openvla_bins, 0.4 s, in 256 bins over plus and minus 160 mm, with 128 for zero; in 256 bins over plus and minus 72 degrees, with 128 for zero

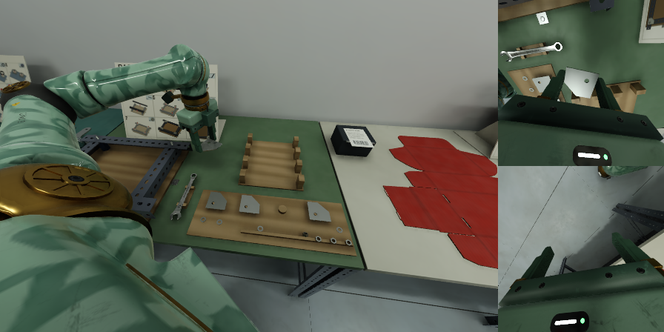R 488 329 17, 1 70 72, -74 -48 47, 110. L -136 -75 525, 0 69 72, 50 -62 60, 57. Base. Head 42 46. Camera 449, 0 -70 -72

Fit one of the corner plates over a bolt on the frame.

128 128 128 128 128 128 255 67 110 144 128 166 168 120 128 128 128 128 128
